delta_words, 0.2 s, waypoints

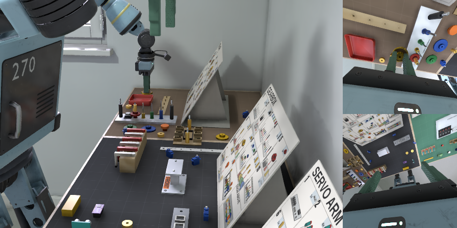R -16 121 857, 0 100 0, -24 0 -97, 110. L -99 487 1608, -1 100 0, -10 -1 -100, 18. Base. Camera 600, 0 35 94, 100 0 0

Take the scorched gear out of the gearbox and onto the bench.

R down 1 away 1 L right 4 down 86 away 26 tipaway 1 close 9 B500500500
